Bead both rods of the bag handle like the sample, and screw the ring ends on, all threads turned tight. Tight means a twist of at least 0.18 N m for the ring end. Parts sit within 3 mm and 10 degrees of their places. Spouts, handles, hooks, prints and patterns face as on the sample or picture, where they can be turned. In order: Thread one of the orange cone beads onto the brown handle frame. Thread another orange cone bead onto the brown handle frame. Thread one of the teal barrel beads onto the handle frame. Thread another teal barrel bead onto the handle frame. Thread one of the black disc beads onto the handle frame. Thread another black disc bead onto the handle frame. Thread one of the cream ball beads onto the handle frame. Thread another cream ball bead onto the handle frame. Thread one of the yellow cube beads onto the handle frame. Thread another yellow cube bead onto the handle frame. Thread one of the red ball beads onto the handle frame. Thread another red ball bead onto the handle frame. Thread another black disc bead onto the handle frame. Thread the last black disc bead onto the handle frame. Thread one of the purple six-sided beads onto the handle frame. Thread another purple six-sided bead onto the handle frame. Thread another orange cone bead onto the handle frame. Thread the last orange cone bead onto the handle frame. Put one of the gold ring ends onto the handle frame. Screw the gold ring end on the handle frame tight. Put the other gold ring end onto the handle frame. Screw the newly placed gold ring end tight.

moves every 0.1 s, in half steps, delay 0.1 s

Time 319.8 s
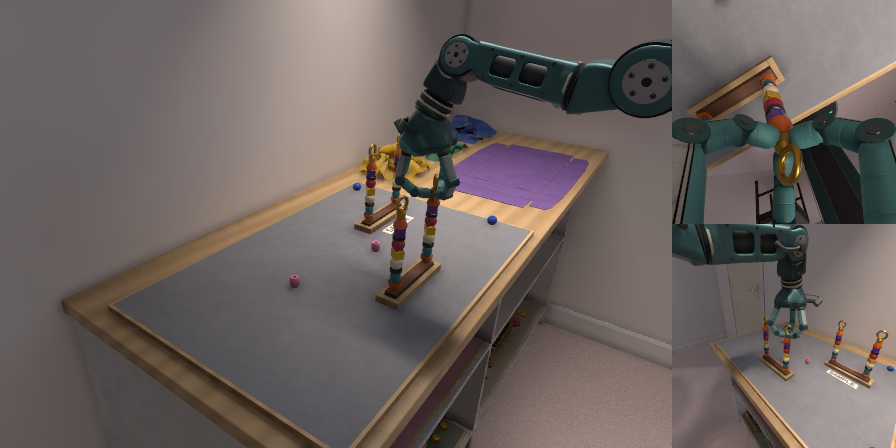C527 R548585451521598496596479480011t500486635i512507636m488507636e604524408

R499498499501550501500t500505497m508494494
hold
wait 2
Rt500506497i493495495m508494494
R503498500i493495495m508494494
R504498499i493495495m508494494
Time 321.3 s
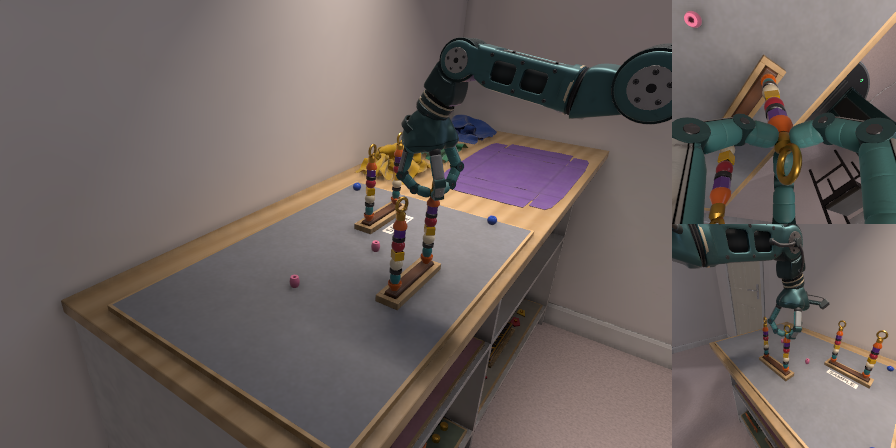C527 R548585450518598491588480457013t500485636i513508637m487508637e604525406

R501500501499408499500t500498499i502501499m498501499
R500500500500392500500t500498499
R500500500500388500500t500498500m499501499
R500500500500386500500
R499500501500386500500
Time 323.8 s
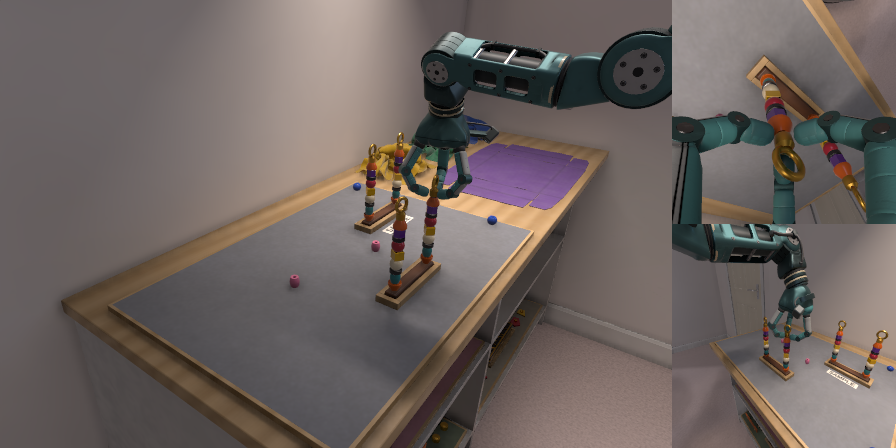C527 R547585450497598479483479404020t500482636i516509636m484509636e599522406

R501500501503450500500
hold
hold
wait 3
R499502499
hold
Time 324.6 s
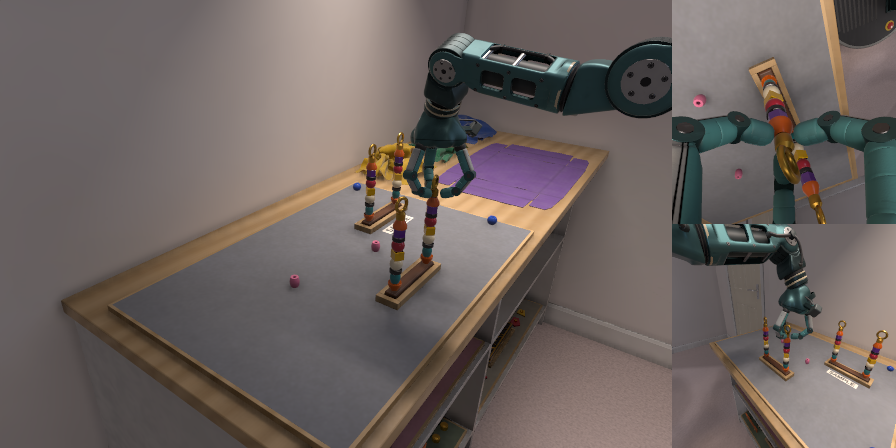C527 R548585451501598480504480402020t500482636i516509636m484509636e601523405

hold
hold
Rt500505500i496498500m504498500
hold
Rt500505500i496497500m504497500
Rt500499500i499500500m501500500
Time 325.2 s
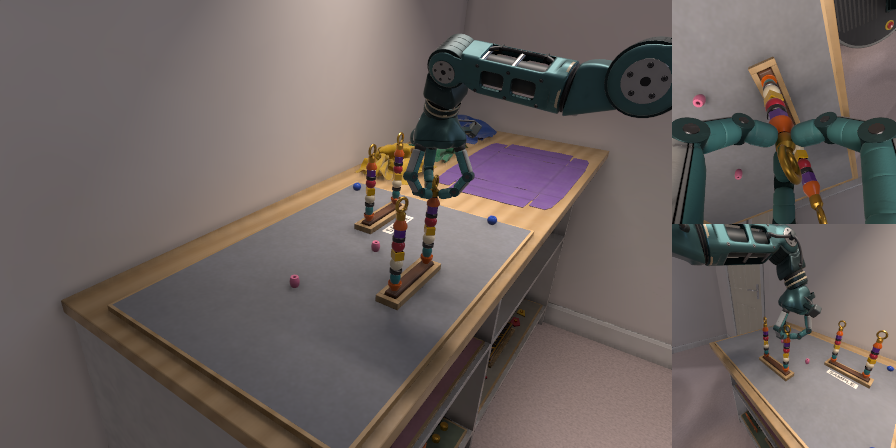C527 R547585450501598480504480402013t500486637i513508637m487508637e601523405

Rt500502498i496498497m504498497
Rt500504496i493496494m507496494
Rt500507495i491495492m510494492
Rt500506496i491495493m509495493
R501498501499520501500t500505497i492495494m508495494
R501498499499562501500
R501498499500598500500
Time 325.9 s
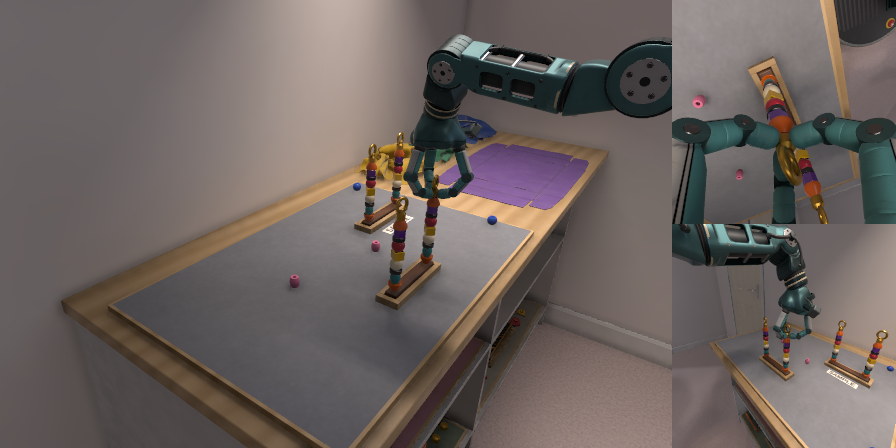C527 R547585450498598479494479402011t500487635i512507635m488507635e600523406

R500498500500612500500
R499498501500614500500
R499498501500612500500
R500500500499614499500
R501500501499614499500
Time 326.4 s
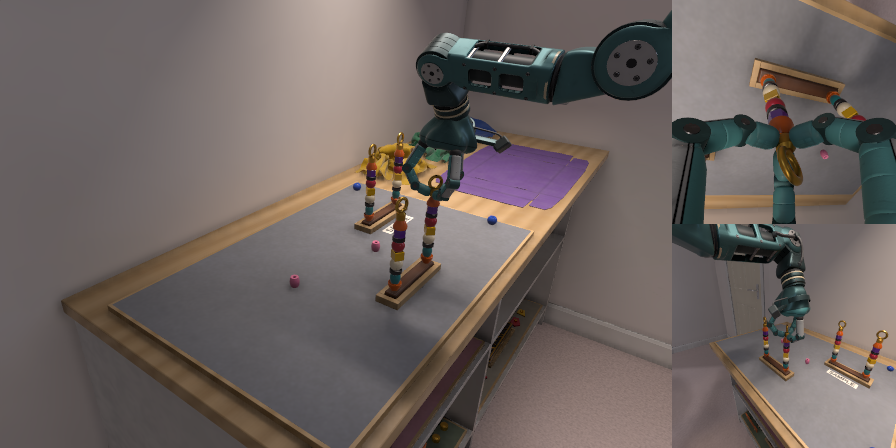C527 R547585450483598488421479443011t500487635i512507635m488507635e596518408

R501498501500614500500
R500498500500612500500
R500498500500612500500
R501498501500614500500
R501500501500614500500
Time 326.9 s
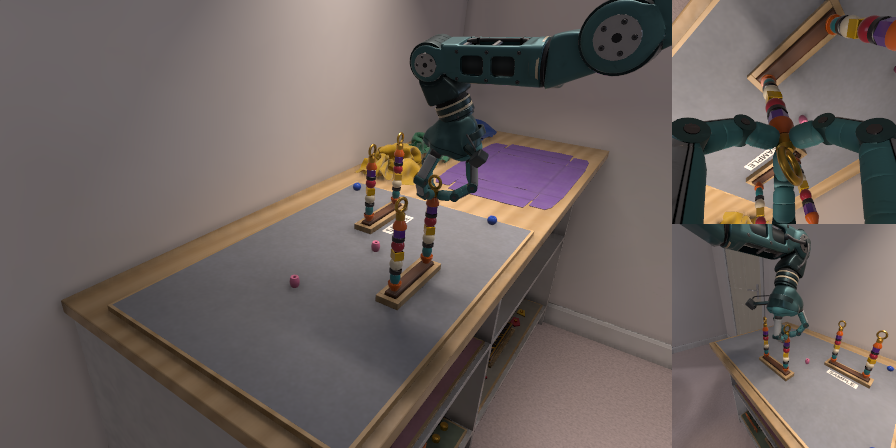C527 R547585451481598508409479537011t500487635i512507635m488507635e593512413

R501500501499614501500
R501498501500614503500
R501498501500614500500
R501498501500612500500
R501498501500612500500
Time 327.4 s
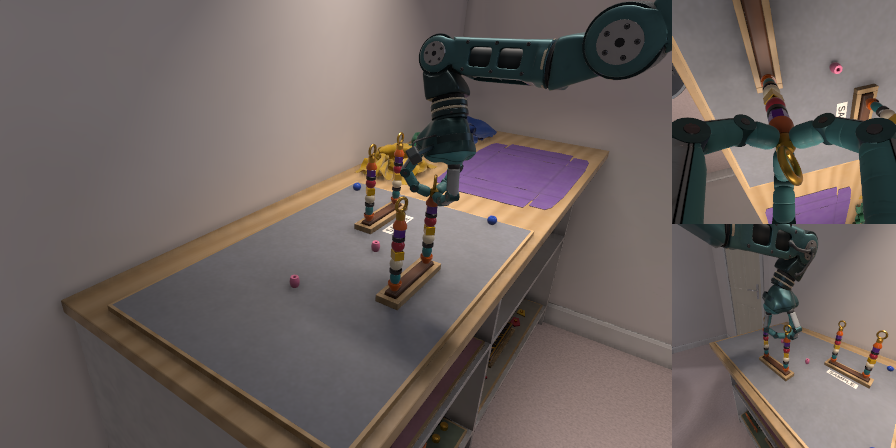C527 R547585451499598521494479598011t500486635i512507635m488507635e597514414

R503500500500614500500
R503500500501614501500
R503500500501614501500
R503500500501614501500
R500498500500614500500
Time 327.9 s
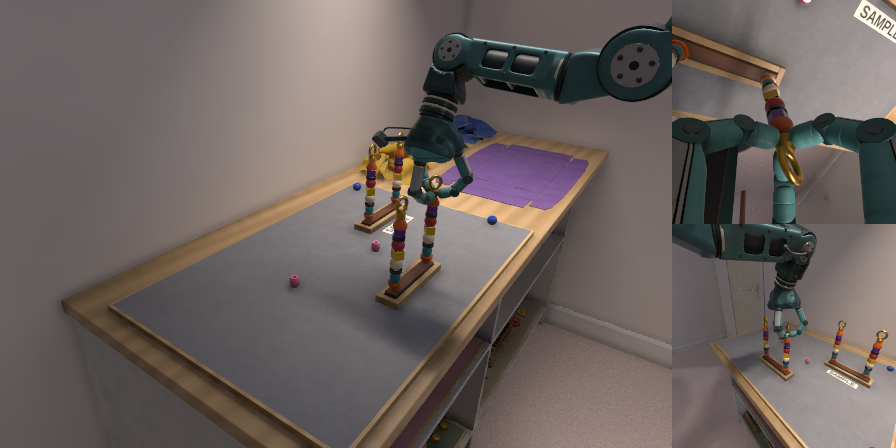C527 R548585451516598514574479564011t500486635i512507635m488507635e601520411

R500498500500612500500
R500498500501612501500
R501500499501614501500
R500500497501592501500
R499498499500550500500
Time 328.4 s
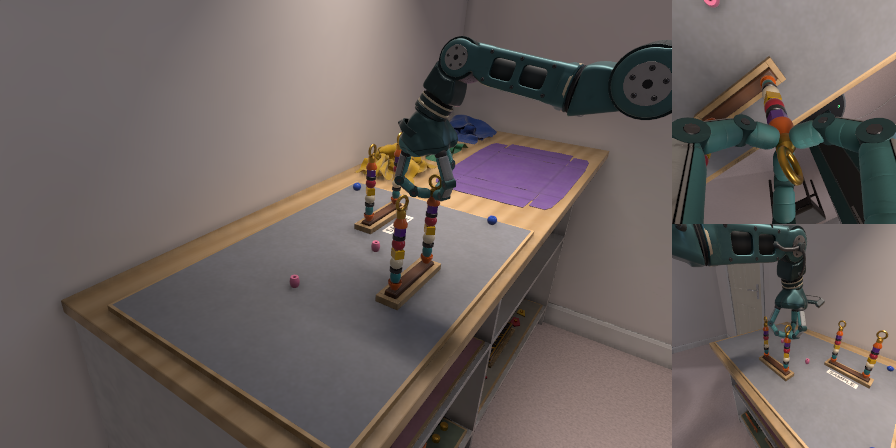C527 R548586451519598492590479463011t500487635i512507635m488507635e604525406

R499498499500516500500
hold
hold
R503498500
Rt500504498i493495496m506496496
R503498500500496500500t500501499i497498498m503499498
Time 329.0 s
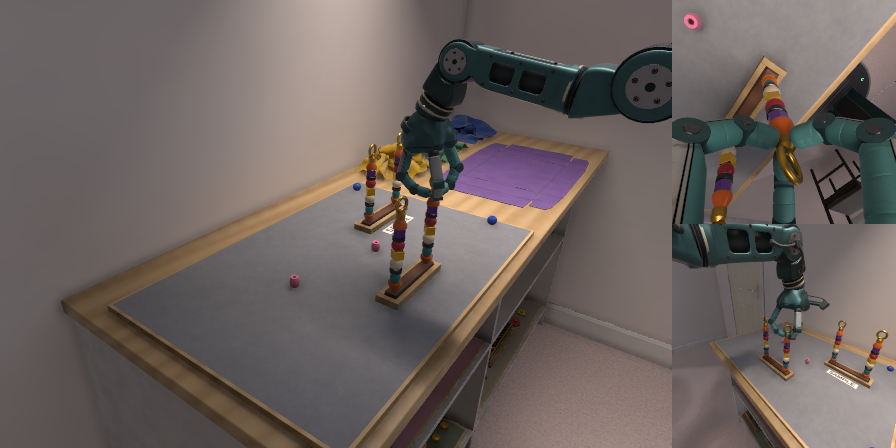C527 R548585451518598490585480451011t500486635i512507636m488507635e604525406

R501498499500488500500t500499500i501500500m499500500
R500498500499458499500t500499500
R500500500499422499500t500498499i502501499m499501499
R500500503500400500500m499501499
R501500501500390500500
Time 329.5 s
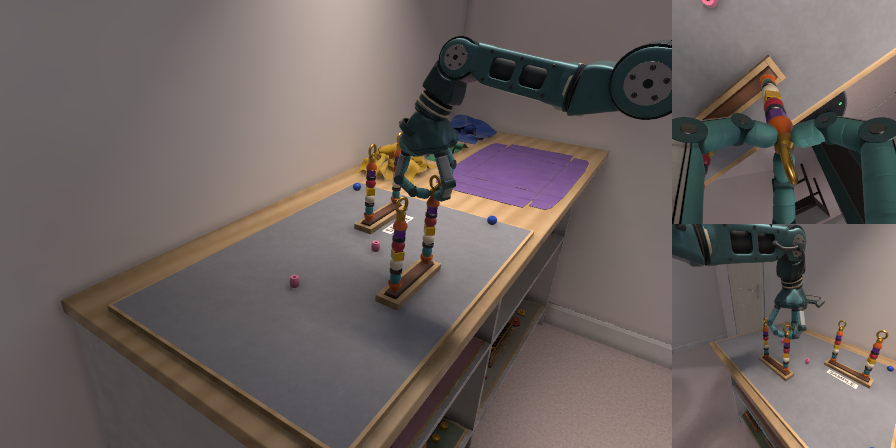C527 R548585451521598497597479487015t500484635i514508636m486508636e603524407

R499498501500388500500t500499500
R500500500499388501500
R499500501499388501500
R500500500500386500500t500499501i501501501m499501501
R499498501500386500500
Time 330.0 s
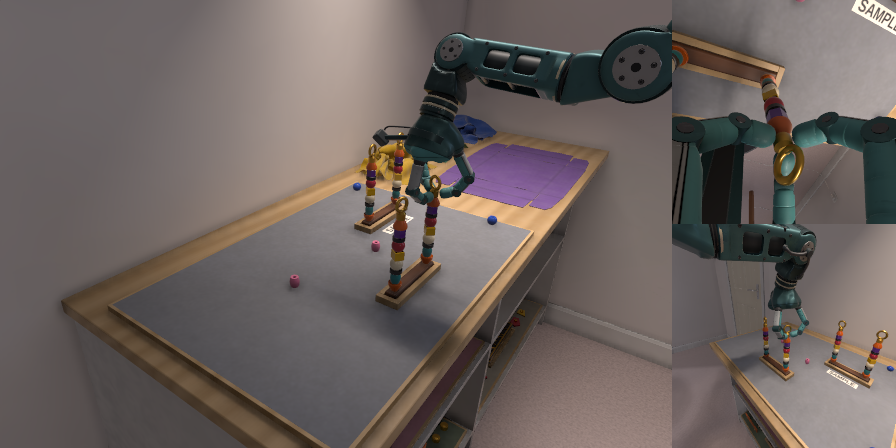C527 R548585451512598518555479581017t500483635i515508635m485508635e600519412

R500500500499388499500
R500500500499388499500
R499500501500388500500
R497498500500388500500t500499501
R499498499500388500500
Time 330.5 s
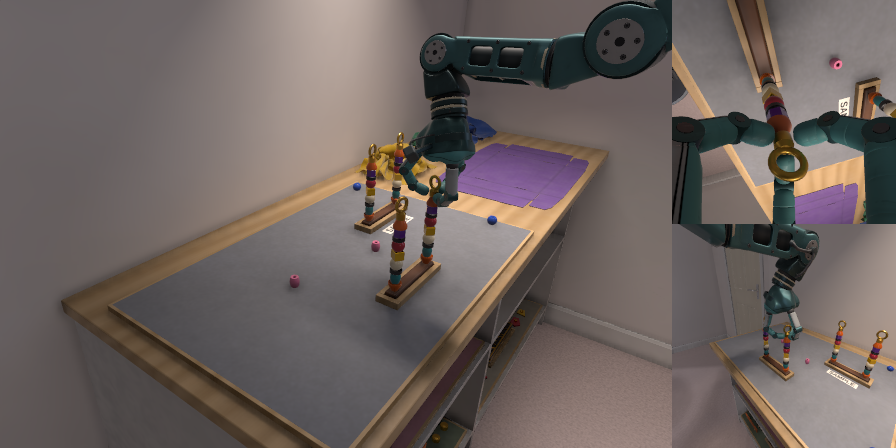C527 R547585452493598520470479593019t500482636i515509636m485509636e596513415

R499498499500388500500
R500500497500386500500
R499500499501386499500
R500500500501388499500
R499500499499388499500
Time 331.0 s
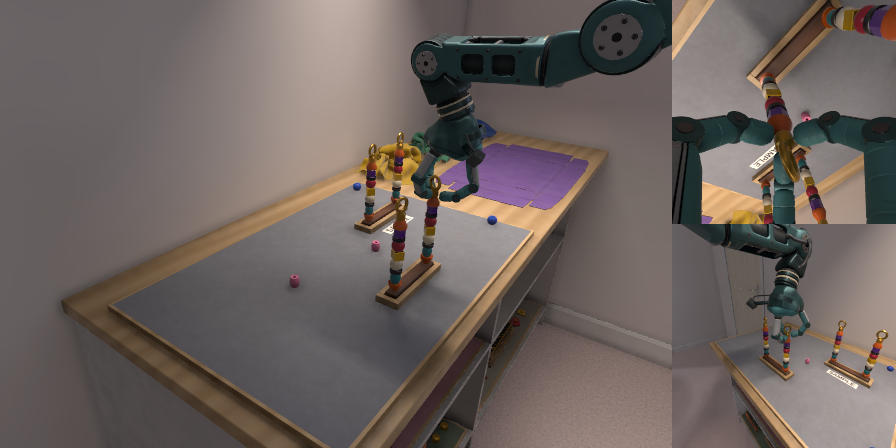C527 R547585451479598506405479524019t500481636i515509636m485509636e593512413

R499500499499388499500
R500500500500388500500
R501502499500386500500
R501500499503386500500
R501500499503388500500
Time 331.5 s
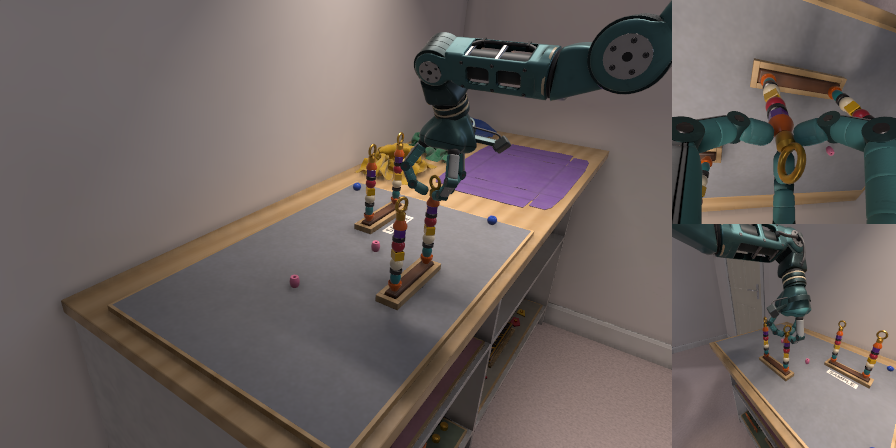C527 R547585451485598485429479433020t500481636i516509636m485509636e595517409

R501500499500388500500
R500500500500392500500
R500500500500428500500
R501500499500470500500
hold
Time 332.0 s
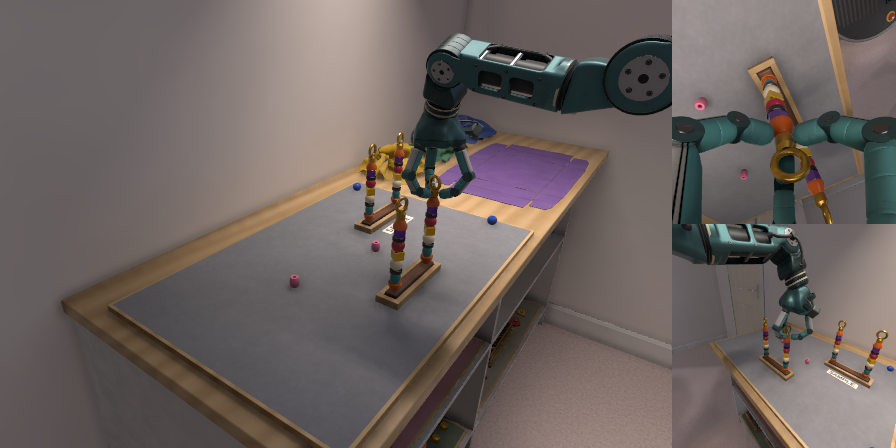C527 R547585451500598479502479402020t500481636i516509636m485509636e600523406

hold
Rt500502500i499499500m502499500
Rt500505500i496498500m504498500
hold
Rt500505500i496498500m504498500
Rt500500499i499499499m501499499
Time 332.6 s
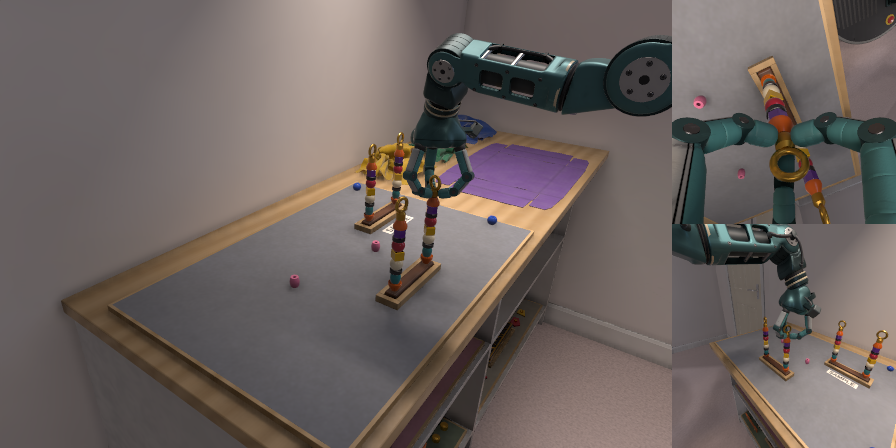C527 R547585450500598479501479402013t500486637i513508637m487508637e600523406

Rt500502497i496497496m505497496
Rt500505495i492495493m508495493
Rt500506496i491495494m509495493
R501500501500506500500
R501498501500540500500
R500498500500582500500i493496495m509495494
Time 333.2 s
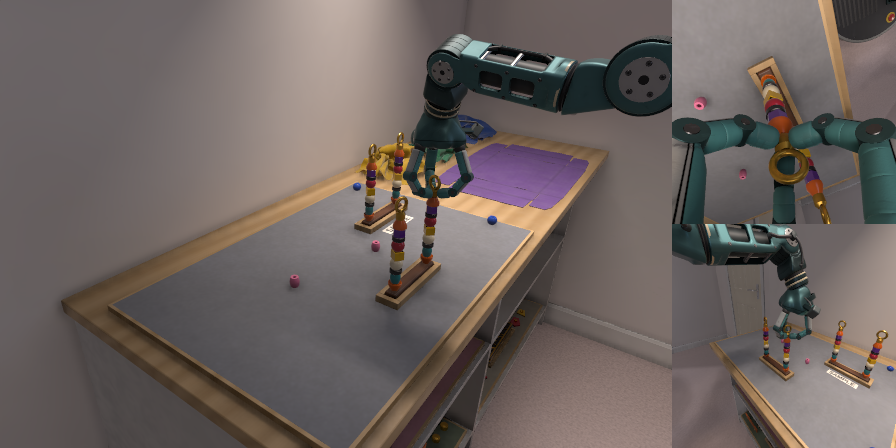C527 R547585450498598479491479403011t500486635i512507635m488507636e600523406

R500498500500606500500
R500498500500612500500
R500498500500614500500
R500500500500614500500
R500498503500612500500
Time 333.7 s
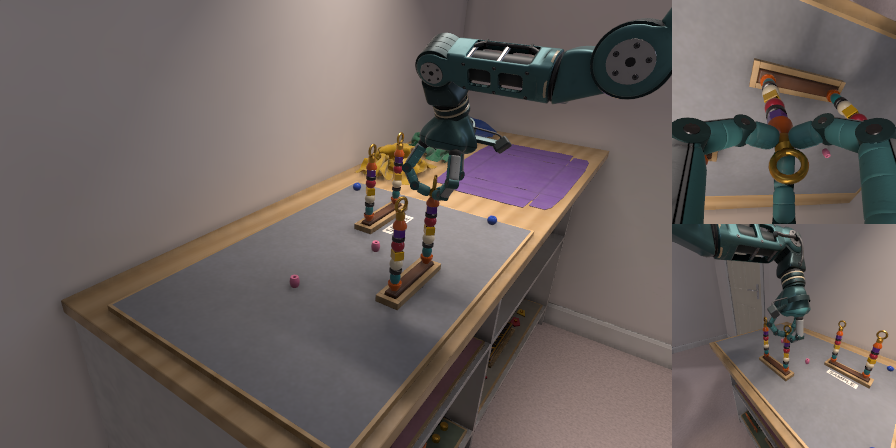C527 R547585450482598489419479445011t500486635i512507635m488507636e596518408

R500498503500612500500
R501500501500614500500
R501498501500612500500
R501498501500612500500
R500498503499614501500
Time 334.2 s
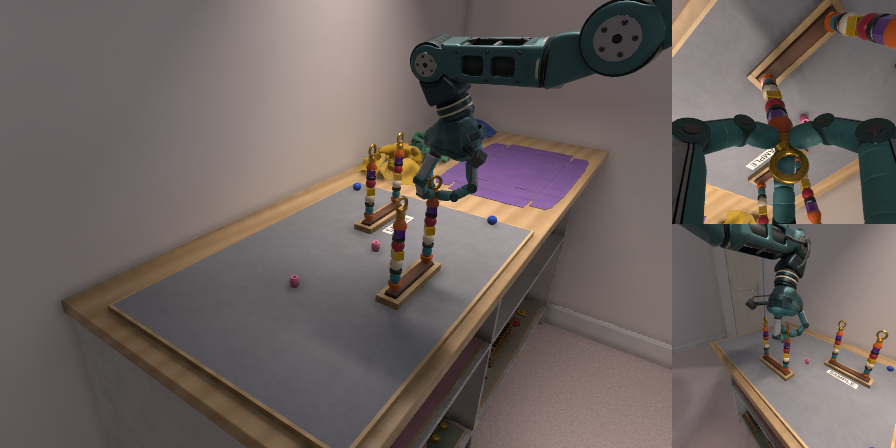C527 R547585451482598511415479548011t500486635i512507635m488507636e593512413

R501500501499614501500
R500498503499614501500
R501498501501612501500
R500500503501614501500
R500500500501614501500
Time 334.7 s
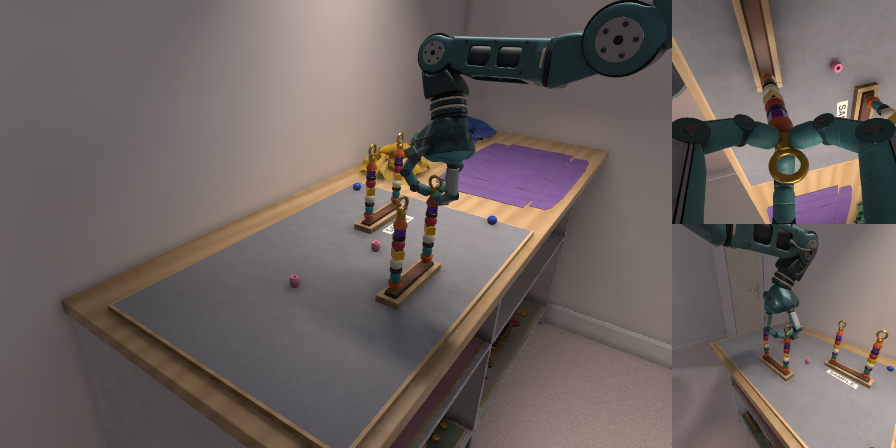C527 R547585451500598521495479598011t500486635i512507635m488507636e596514414

R501498501500614503500
R501498501500612503500
R501500501501612501500
R500500500500614500500
R500498500500614500500
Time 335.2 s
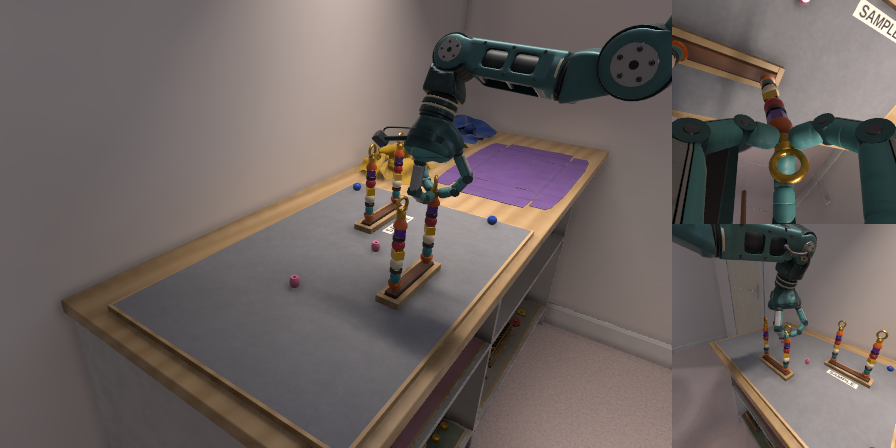C527 R548585451518598512580479556011t500486635i512507635m488507636e601521411

R500498500501612501500
R500500500501612501500
R501500499501614501500
R501498499500608500500
R499498499500572500500
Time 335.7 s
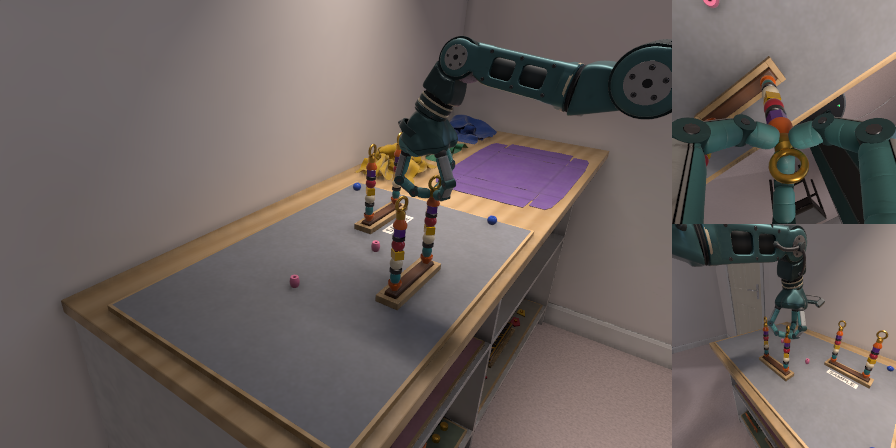C527 R548585451520598494593479471011t500486635i512507635m488507636e604524407

hold
R500500500500506500500
hold
Rt500504498m509494493
R501498499
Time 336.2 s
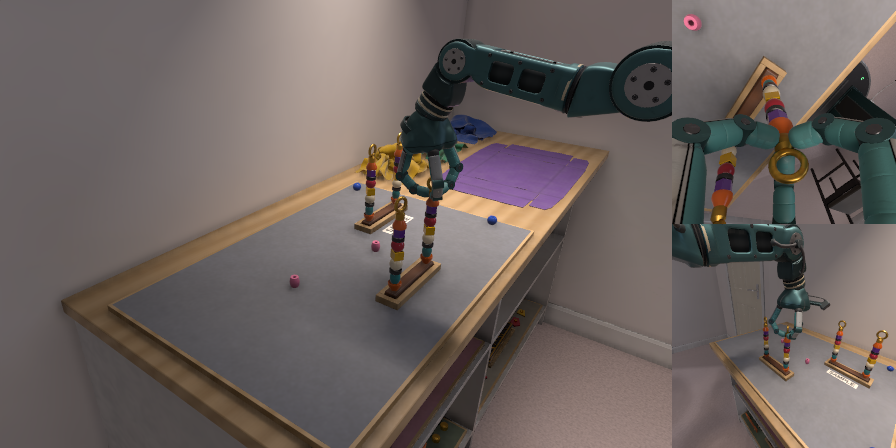C527 R548585451518598490585479451011t500486635i512507635m488507636e603525406

hold
R500498500500498500500t500502498i496498497m505497496
R500498500500494500500t500501500i499500500m501500500
R501498499500474500500t500499500i501500500m499500500
R501500499500438500500t500498500i501501500m499501500
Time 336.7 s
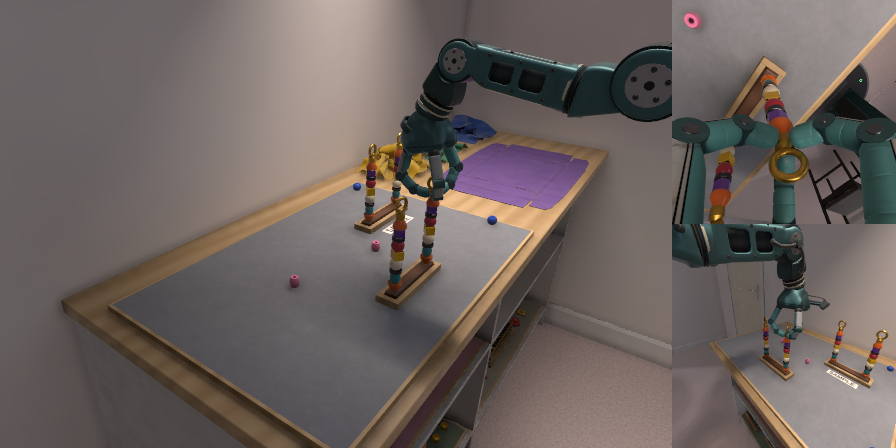C527 R548585451519598491588479458013t500485636i513507636m487508636e604525407

R501500499500408500500t500498499i502501499m498501499
R501500501500394500500t500498499
R500500503500390500500
R499500501500388500500t500499500
R499500501500388500500
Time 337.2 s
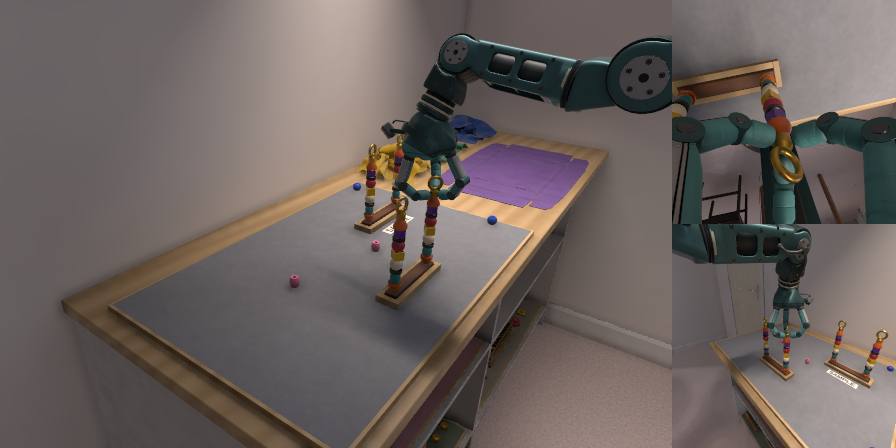C527 R548585451519598510587479544018t500483635i515508635m485509636e602522410

R500500500500388500500
R500500500499388499500i501500501
R500500500499388499500t500499501m499500501
R499498501499388499500
R499500501500388500500
